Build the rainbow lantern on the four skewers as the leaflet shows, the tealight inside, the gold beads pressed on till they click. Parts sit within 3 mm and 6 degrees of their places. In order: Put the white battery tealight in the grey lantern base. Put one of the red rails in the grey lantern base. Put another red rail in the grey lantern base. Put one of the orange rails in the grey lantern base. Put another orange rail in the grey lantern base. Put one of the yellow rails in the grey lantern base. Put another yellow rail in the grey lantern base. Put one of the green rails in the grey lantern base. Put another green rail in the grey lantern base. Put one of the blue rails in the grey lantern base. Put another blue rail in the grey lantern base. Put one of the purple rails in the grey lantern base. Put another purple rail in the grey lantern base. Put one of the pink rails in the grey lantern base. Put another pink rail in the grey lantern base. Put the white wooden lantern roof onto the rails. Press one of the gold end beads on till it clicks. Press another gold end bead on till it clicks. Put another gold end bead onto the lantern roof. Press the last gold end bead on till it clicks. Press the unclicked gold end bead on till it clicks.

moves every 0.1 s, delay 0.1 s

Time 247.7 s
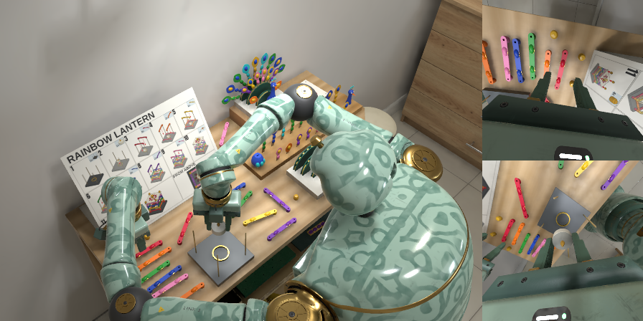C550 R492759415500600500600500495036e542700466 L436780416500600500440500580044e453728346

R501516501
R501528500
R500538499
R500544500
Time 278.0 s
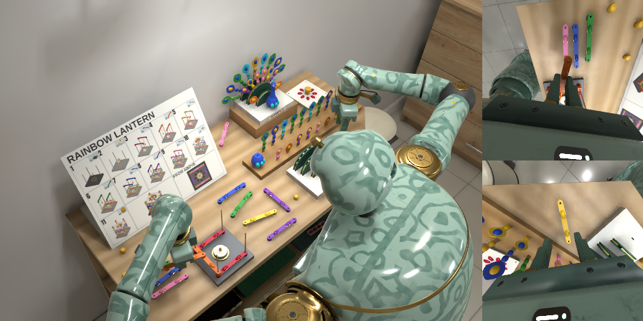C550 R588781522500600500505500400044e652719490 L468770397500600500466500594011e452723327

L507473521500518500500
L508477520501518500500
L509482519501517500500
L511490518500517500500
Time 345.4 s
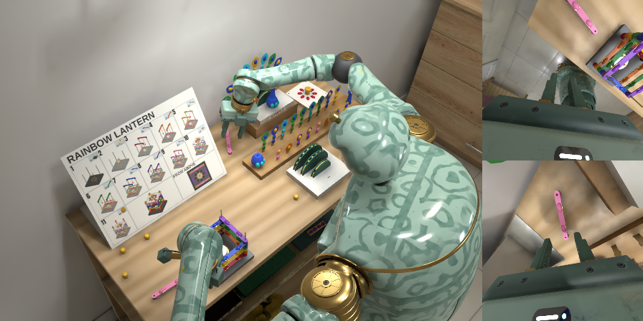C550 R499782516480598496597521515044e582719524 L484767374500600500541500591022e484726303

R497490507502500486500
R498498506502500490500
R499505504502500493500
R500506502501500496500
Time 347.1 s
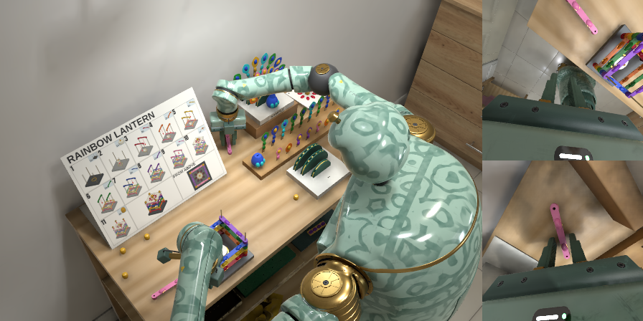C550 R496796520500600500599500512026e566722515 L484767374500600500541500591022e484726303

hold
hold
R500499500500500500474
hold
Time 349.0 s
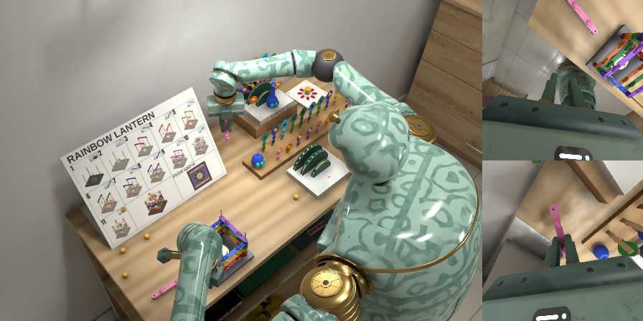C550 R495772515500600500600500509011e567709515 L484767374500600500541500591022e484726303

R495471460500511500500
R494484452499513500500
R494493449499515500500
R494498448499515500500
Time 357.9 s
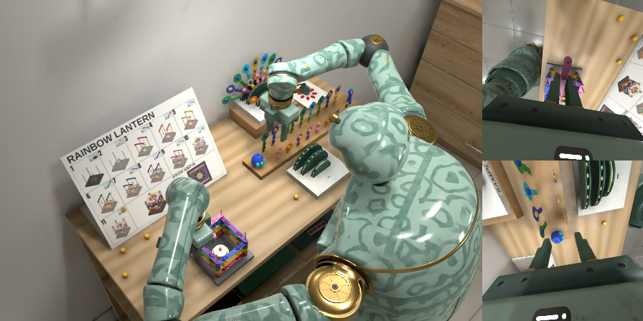C550 R535761499499600500569501427046e599707527 L479757398499600500436499577011e473716326

R528499546 L539497513
R527499547 L533503511500498499500
R525499547 L524509508
R524499548 L515512505500499500500
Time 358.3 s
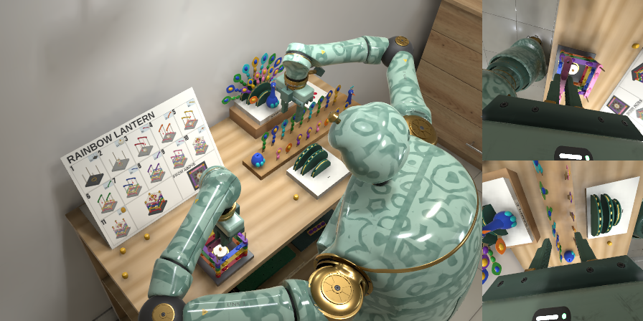C550 R547761519499600499569500427046e617709528 L495757403500600500433500574011e471712335

R522499549 L507509502
R521499549 L502505500
R519499549
R518500549
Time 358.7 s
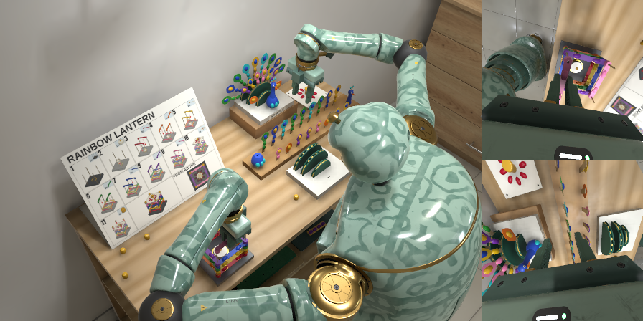C550 R557761540499600499569500427046e627711527 L498761404500600500433500574011e471714337

R516504550 L500500500
R515509550
R513514548
R511518546
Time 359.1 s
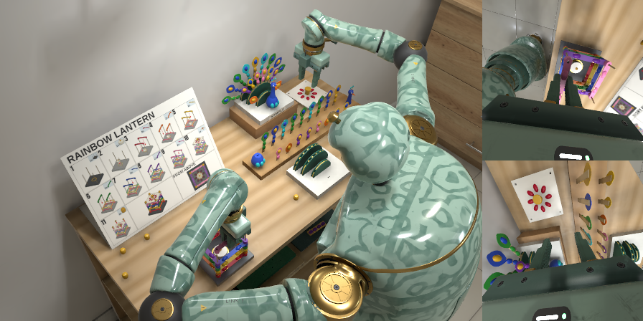C550 R564764561499600499569500427046e627712527 L498761404500600500433500574011e471714337

R508519541
R506519534
R503518524e484501502
R501516514
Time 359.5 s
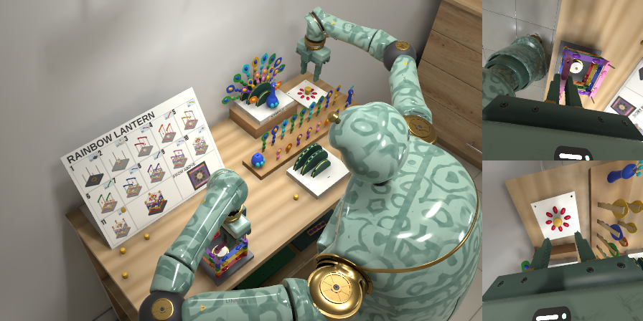C550 R568772578500600499569500427046e620713528 L498761404500600500433500574011e471714337

R500510507
R501506502
hold
hold
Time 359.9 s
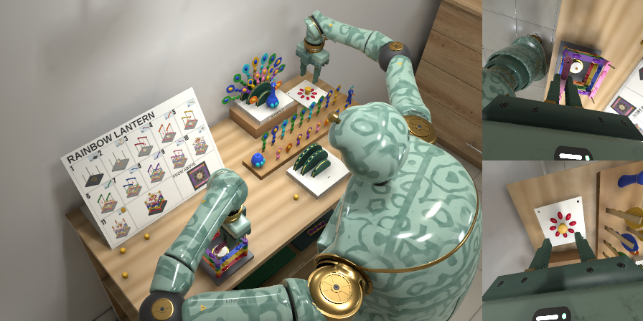C550 R568777581500600500569500427046e617714529 L498761404500600500433500574011e471714338

hold
L501502499
L501504499
L500508499
L500511499
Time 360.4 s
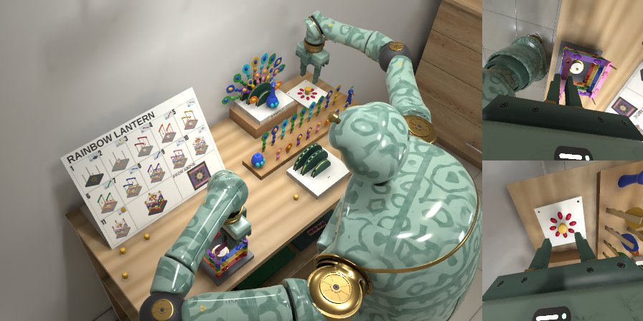C550 R568776581500600500569500427046e617714529 L498762404500600500433500574011e471715337

hold
L500502500
Le500505500
hold
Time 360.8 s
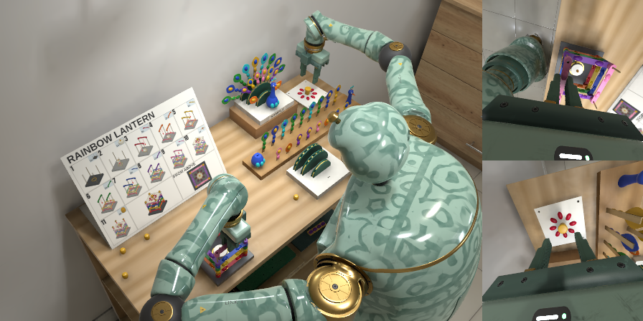C550 R568776581500600500569500427046e617714529 L497765404499600500433500574011e471717337

hold
R501518500500499500490 L501507500
R503535501 L501513500
R502535501500499500500 L501513500
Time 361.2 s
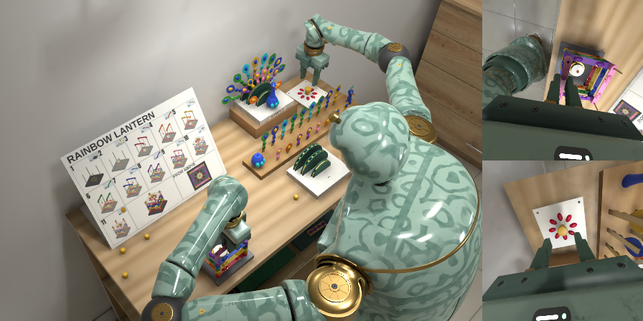C550 R568782581500600500569500428036e617715529 L498767404499600500433500574011e471719337

R501525500 L500510499
R501514499 L501508499
R500506499 L501507500
L501505500
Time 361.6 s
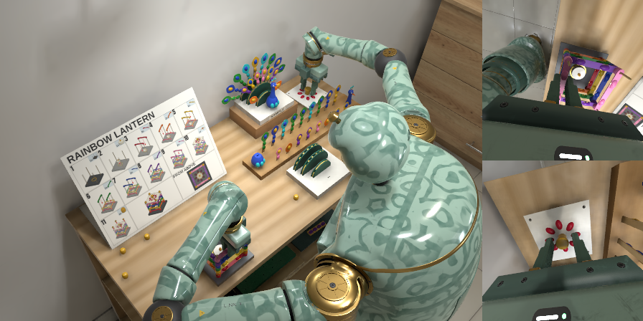C550 R569792581500600500570500428036e615720529 L498772404499600500433500574011e471722337

R500500500
hold
R501500500500500500464 L500499500500500500511
hold
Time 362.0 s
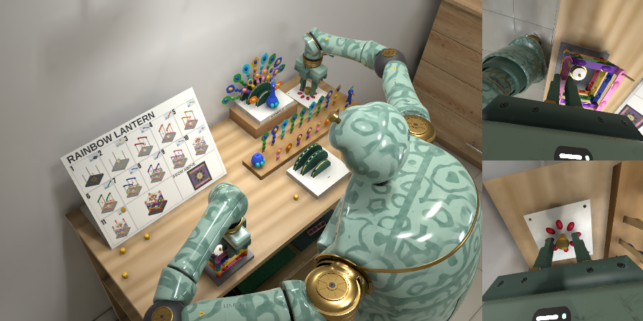C550 R568792581500600500570500428036e615720529 L498773404500600500433500574014e471723337

hold
hold
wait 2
R500484499 L500486499
R500467497 L499473499500501500500
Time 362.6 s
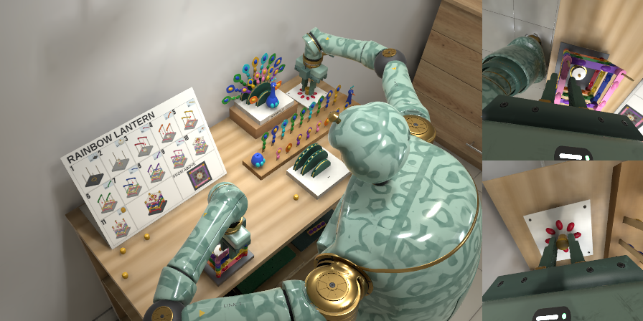C550 R569791581500600500570500428022e615720529 L498772404500600500433500574022e471723337

R500455492500498500500 L493466500500503500500
R500450487500497500500 L484467501500506500500
R499448485500497500500 L469478502500511500500
R498448484499496499500 L457491503500515500500
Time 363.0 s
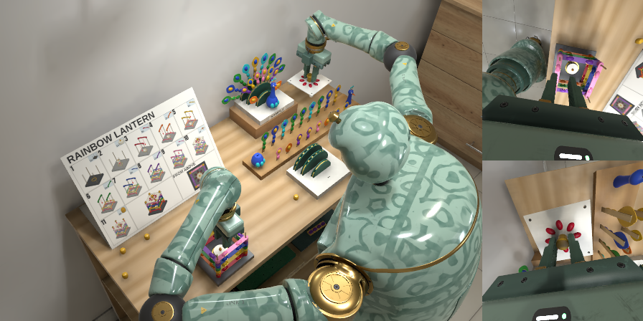C550 R568772577499600501572501430022e621714528 L492758405500600500438500579022e471714336

R497451481499495499500 L452499504500516500500e500515498
R496457477500494499500 L450504504500517500500
R495472466500492500500 L451510504500517501500
R493487455499489500500 L452515503500517501500
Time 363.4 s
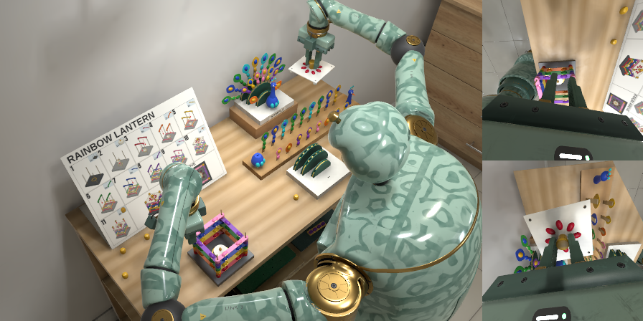C550 R566752568500600501577501437022e624707527 L471758406501600500460500592022e471719335

R491496449499488500500 L453517503500516501500
R489499447499487499500 L455517504500515501500
R488500446499486499500 L464515503500512501500
R487500446499486500500 L476511502501509502500
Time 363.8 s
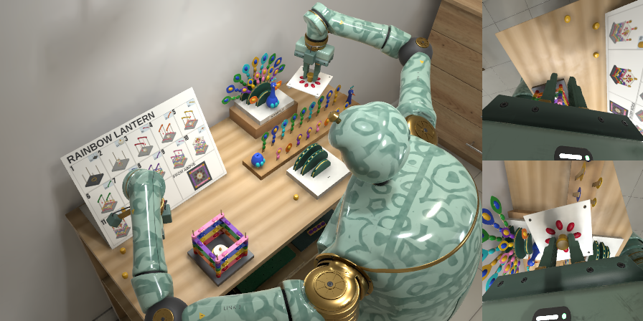C550 R562750546500600501588500452022e630708526 L451765408501600500482501598022e471727340

R487500446499487500500 L488506501501505502500
R485500447499487500500 L496502500
R484501447499486500500e484492502
R483501447499486500500e479490502 Le500503501
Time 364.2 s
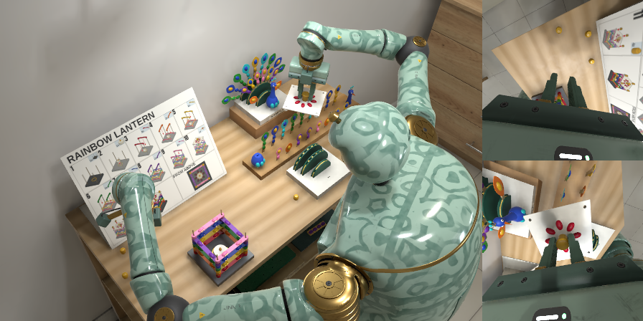C550 R556750523500600501596500471022e627707526 L446767408500600500488500599022e471730342

R482501447499486500500e473489502
R480501447499486500500
R479500447499486500500
R480500447499486500500
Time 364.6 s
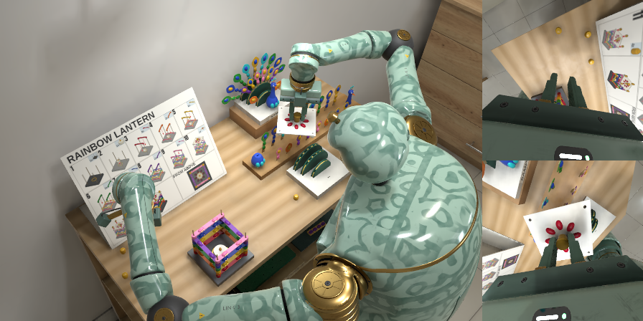C550 R547751500500600501600500492022e615703527 L446767408500600500488500599022e471731343

R478500448499486501500
R477501449498486501500
R476501449498486500500
R475500449499487500500
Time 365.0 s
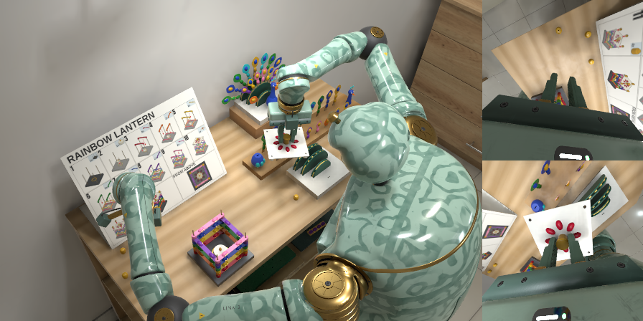C550 R538751479500600501599500513022e595699525 L446767408500600500488500599022e471731343

R474500449499487500500
R474501450499486500500
R474501450499486500500
R472500451499486501500
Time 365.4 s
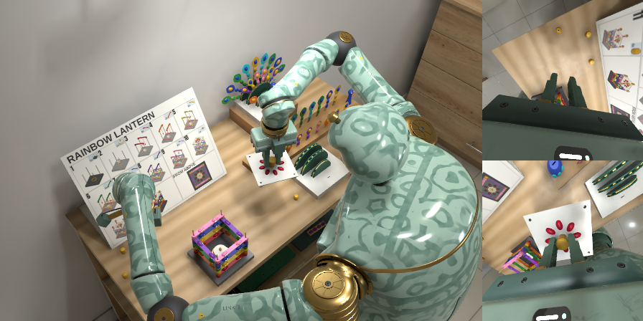C550 R526751458501600501595499532022e572696516 L446767408500600500488500599022e471731343

R471500451499486501500
R471500452499487500500
R470500453499487500500
R470501455499487501500
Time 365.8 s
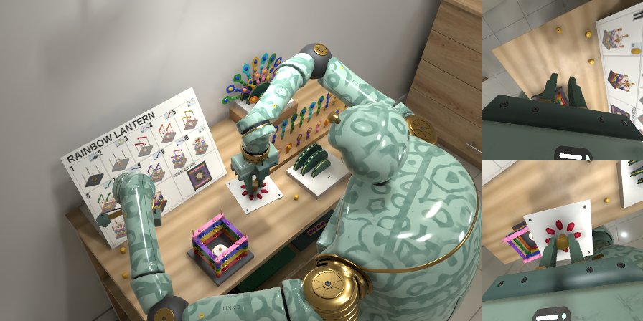C550 R513751438501600501586499551022e554694499 L446767408500600500488500599022e471731343

R472502459499488501500
R476504465499490501500
R483509476499493501500
R489513485499495501500
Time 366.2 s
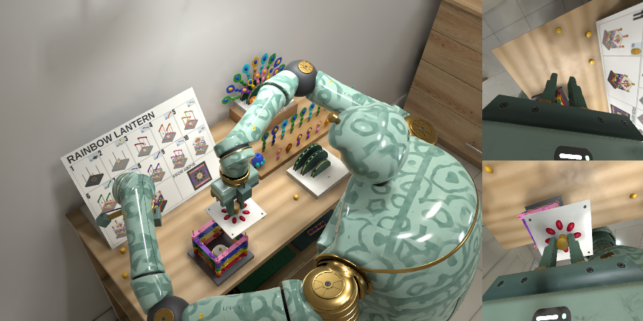C550 R502752422500600501577499564022e543694482 L446767408500600500488500599022e471731343

R495510492
R499505497500499500500
R501502499
hold
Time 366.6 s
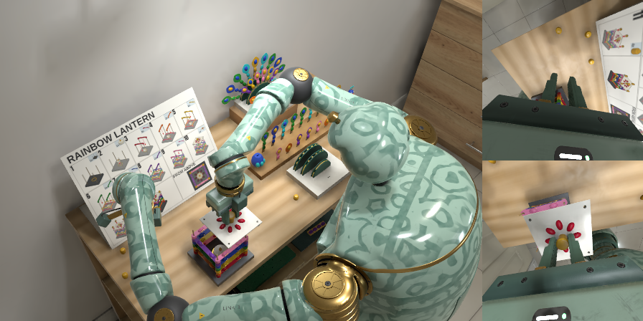C550 R500756419500600500575500567022e540697478 L446767408500600500488500599022e471731343

hold
hold
R493501496
R486503493
R483503491
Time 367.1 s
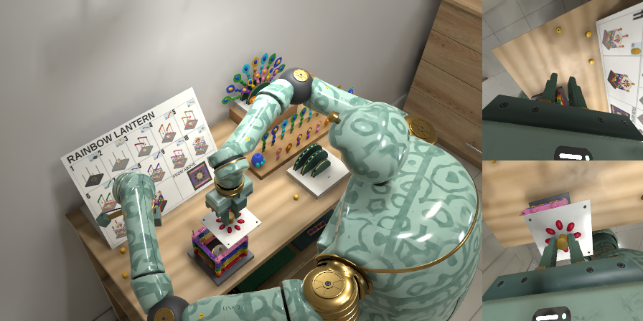C550 R498756419500600500575500567022e539697477 L446767408500600500488500599022e471731343

R485503492
R492502495
R497502498
R500506500
